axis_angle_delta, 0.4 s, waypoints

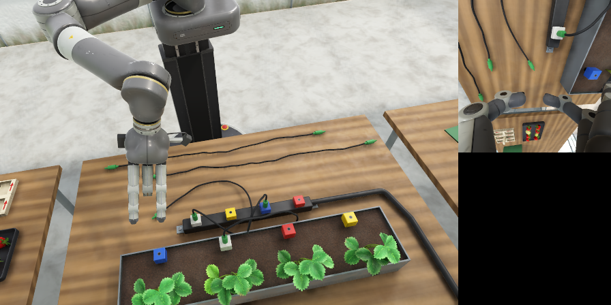R 612 -242 986, 11 -26 -96, 99 -10 14, 29, tips 0 -28 158, 30 124 157, 0 25 160, -30 125 157. Base. Camera 1091 -137 1621, -61 15 -78, 30 95 -5

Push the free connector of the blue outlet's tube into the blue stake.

position: 0.2 -0.8 -9.9; rotation: -0.38 0.58 0.72 8.7; thumb: 0.0 0.0 0.0; index: 0.0 0.0 0.0; middle: 0.0 0.0 0.0; ring: 0.0 0.0 0.0
base: 0.0 0.0 0.0
